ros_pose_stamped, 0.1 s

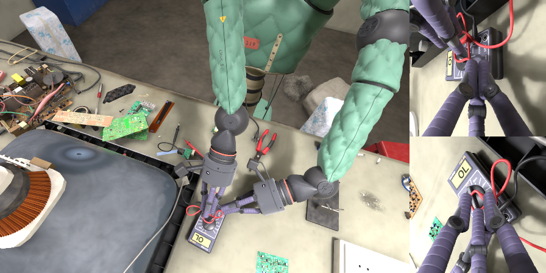R 805 -1 62, 67 4 -74, -31 -89 -33, 16. L 782 45 40, 45 -77 -45, -86 -23 -45, 2. Camera 923 6 617, -50 -13 -86, -33 94 4
right_pose: {position: {x: 0.8046, y: -0.0014, z: 0.0620}, orientation: {x: -0.909, y: 0.209, z: -0.345, w: 0.101}}
right_gripper: {position: 0.0163}
left_pose: {position: {x: 0.7819, y: 0.0447, z: 0.0400}, orientation: {x: 0.600, y: -0.605, z: 0.507, w: 0.132}}
left_gripper: {position: 0.0020}

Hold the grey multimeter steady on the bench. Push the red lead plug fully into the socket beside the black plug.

right_pose: {position: {x: 0.8014, y: 0.0017, z: 0.0642}, orientation: {x: -0.910, y: 0.209, z: -0.345, w: 0.101}}
right_gripper: {position: 0.0003}
left_pose: {position: {x: 0.7797, y: 0.0444, z: 0.0303}, orientation: {x: 0.605, y: -0.606, z: 0.499, w: 0.131}}
left_gripper: {position: 0.0001}
